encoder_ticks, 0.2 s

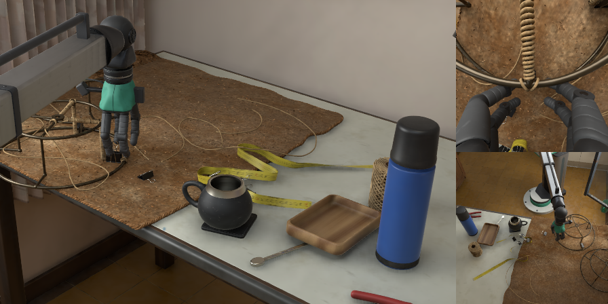R joints -65 260 279 0 -90 -10, 476 926 50, 0 0 -100, 25 97 0, 41, tips 18 -29 147, 18 28 146, -18 28 146, -18 -28 146. Torso joints 721. Camera 537 -470 735, 11 89 -45, 99 -11 3
1305,260,279,2046,1025,1930,41,18,-29,147,18,28,146,-18,28,146,-18,-28,146,721

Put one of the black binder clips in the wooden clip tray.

1305,260,279,2047,1025,1930,37,18,-25,147,18,25,146,-18,25,146,-18,-25,146,721
